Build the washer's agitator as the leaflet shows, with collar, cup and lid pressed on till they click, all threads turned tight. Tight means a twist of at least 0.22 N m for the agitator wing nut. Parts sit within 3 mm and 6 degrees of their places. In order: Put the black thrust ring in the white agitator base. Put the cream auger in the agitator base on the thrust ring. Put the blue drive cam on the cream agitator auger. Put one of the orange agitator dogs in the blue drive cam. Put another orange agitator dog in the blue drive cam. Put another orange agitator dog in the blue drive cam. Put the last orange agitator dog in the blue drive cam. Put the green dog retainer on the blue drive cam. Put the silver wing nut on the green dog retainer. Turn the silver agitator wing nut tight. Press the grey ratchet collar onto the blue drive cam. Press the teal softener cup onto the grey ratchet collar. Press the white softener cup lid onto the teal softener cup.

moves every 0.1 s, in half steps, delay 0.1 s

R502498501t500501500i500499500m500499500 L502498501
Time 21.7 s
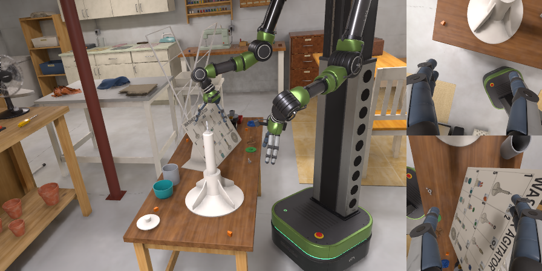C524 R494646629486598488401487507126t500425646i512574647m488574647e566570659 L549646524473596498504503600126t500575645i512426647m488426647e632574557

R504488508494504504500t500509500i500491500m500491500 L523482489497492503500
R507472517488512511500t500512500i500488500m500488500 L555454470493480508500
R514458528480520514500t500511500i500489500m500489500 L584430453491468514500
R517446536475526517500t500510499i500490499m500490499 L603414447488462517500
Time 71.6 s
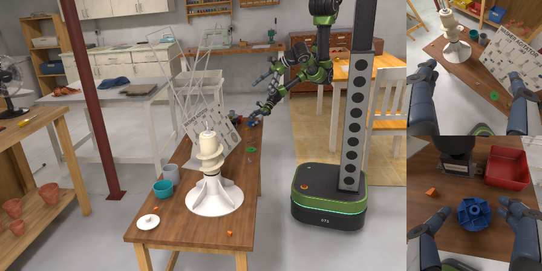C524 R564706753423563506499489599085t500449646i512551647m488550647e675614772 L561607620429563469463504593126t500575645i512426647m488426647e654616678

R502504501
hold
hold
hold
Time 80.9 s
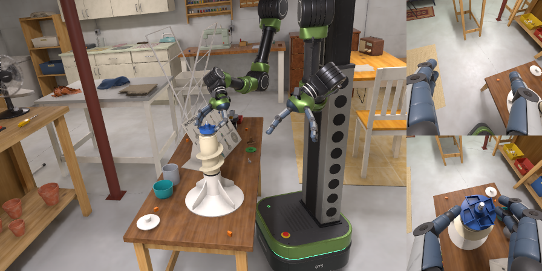C524 R493623546455565439413482545063t500468644i512551647m488545650e559607649 L560607478458563435418504557126t500575645i512426647m488426647e605616577

R501506503
hold
hold
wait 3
R503498503
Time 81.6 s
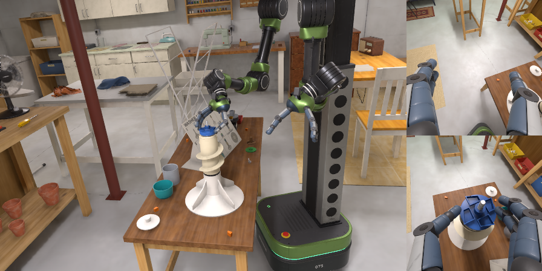C524 R493624546455565439413482545063t500468644i512551647m488545650e559607649 L560607478458563435418504557126t500575645i512426647m488426647e605616577

hold
hold
Rt500491500m500502500
Rt500484500m500513499
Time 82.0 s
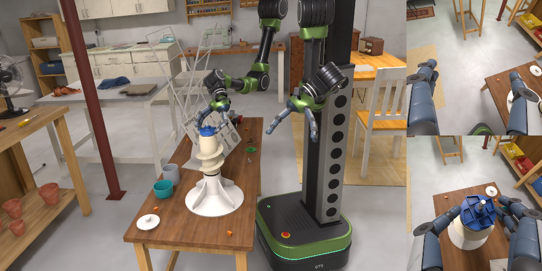C524 R493624546455565439413482545063t500468644i512551647m488545650e559607649 L560607478458563435418504557126t500575645i512426647m488426647e605616577

Rt500477499m500518498
Rt500485499m500518498
Rt500500501m500503498
Rt500508501m500495498
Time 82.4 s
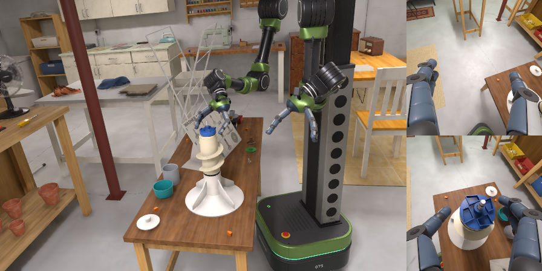C524 R493624546455565439413482545091t500448644i512551647m488562649e559607649 L560607478458563435418504557126t500575645i512426647m488426647e605616577

Rt500509502m500494499
Rm500496499
hold
Rt500501500
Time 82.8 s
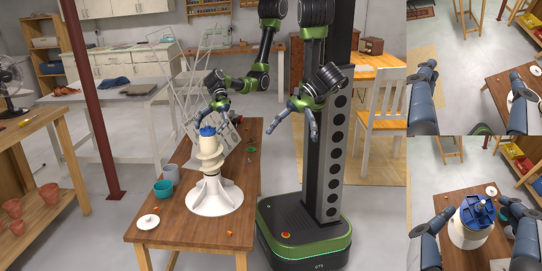C524 R493624546455565439413482545078t500457646i512551647m488555647e559607649 L560607478458563435418504557126t500575645i512426647m488426647e605616577

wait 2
R514474520 L490518505499502497500t500492500i500509500m500509500
R527450539 L478538507t500488500i500512500m500512500
R537432559499502497500 L467556510498504495500t500488500i500511500m500511500
R538430574496504494500 L464562513498504495500t500489499i500511499m500511499
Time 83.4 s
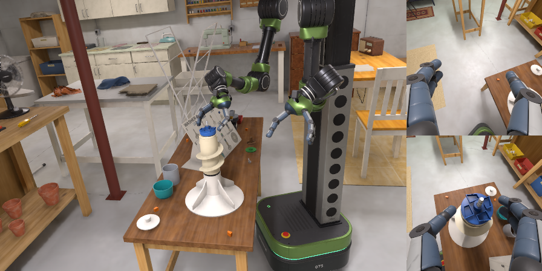C524 R495620549455565439413482545078t500458645i512551647m488554647e560608650 L558610478458564435419505558113t500566646i512436647m488436647e606616578

R528442592491512490500 L464562513498506495500t500489500i500511500m500511500
R515456609484520484500 L464564513498506495500t500489500i500511500m500511500
R505468620481526481500 L463564510498504495500t500488500i500512500m500512500
R501474627478528478500 L462564512498504495500t500488500i500512500m500512500
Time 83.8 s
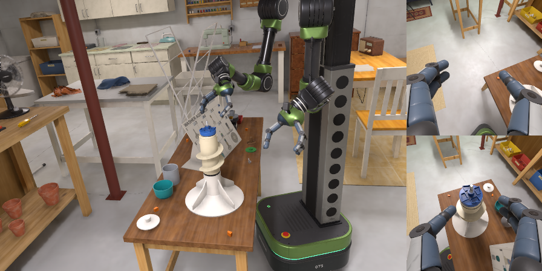C524 R499612563455565439415489552078t500458645i512551647m488554647e565611658 L552620480458564436421508560088t500553646i512448647m488448647e608615583

R500476629477528480500 L462564512498504495500t500489500i500512500m500512500
R502476630477528480500 L462564512498506495500t500488500i500512500m500512500
R502476630477530480500 L463564510498506495500t500488500i500512500m500512500
R502478630478530478500 L463564510498506495500t500488500i500512500m500512500
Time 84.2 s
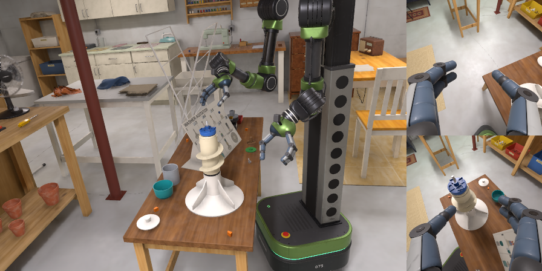C524 R498608583453563438424506564078t500458645i512551647m488554647e573615669 L545631481458565436422511562061t500540646i512462647m488462647e610615585

R503478628478532478500 L464564511498504495500t500488500i500512500m500512500
R504478628477532480500 L463564510498504495500t500488500i500512500m500512500
R505476627479532480500 L462564512498504495500t500495499i500504499m500504499
R507476627479532480500 L463564510498506495500t500483494i500513496m500513496
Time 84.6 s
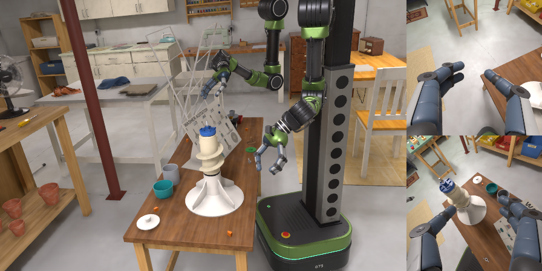C524 R498604603450561439437523574078t500458645i512551647m488554647e583616677 L539641482459565436424514563033t500525646i512475647m488475647e611615584

R507476627479532480500 L463564510498506495500t500497499i500502499m500502499
R509478628477532480500 L463564510498506495500t500485495i500512497m500512497
R509478628477532481500 L463564510498504495500t500505503i500498502m500498502
R510476626477532481500 L463564510498504495500t500494499i500505500m500505500
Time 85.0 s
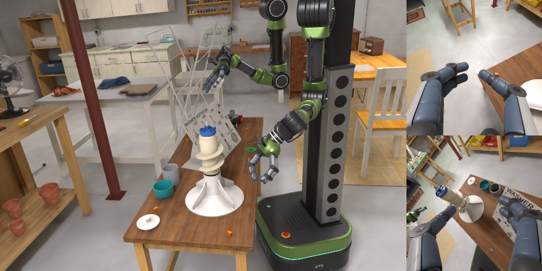C524 R499601623447560440454538580078t500458645i512551647m488554647e594616680 L533651484459565436426517565014t500515642i512483644m488483644e612615583

R510478626479534482500 L463564510498506495500t500508503i500495502m500495502
R512478625479534482500 L463564510498506495500
R514478625479534482500 L463564510498506495500
R516480626479534482500 L463564509498504495500t500503501
